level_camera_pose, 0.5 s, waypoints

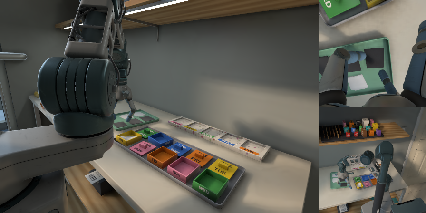R -171 283 748, 0 100 0, -95 0 30, 52, tips 0 -36 157, 124 0 138, 0 35 157, -124 0 138. Base. Camera 1102, 1 28 96, 100 -5 0
R457571437500600500405500530052t500500500i500500500m500500500r500500500 B500500500

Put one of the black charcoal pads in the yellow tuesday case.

R457576435500600500405500531051t500503500i501500499m500498500r499500499
